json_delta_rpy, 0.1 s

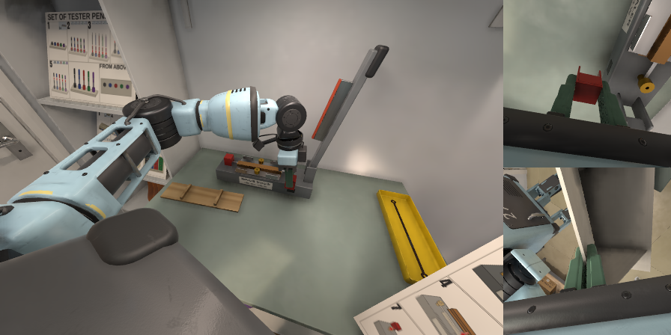R 352 -311 281, -41 28 -87, 72 -49 -50, 3. L 554 187 124, 5 -15 -99, 94 35 0, 30. Base. Head 37 39. Camera 173 51 484, 62 46 -63, 60 -80 0

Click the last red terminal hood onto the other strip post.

{"right": {"grip": 0.00}, "left": {"position": {"x": 18.4, "y": 9.2, "z": 8.6}, "grip": 0.00}}
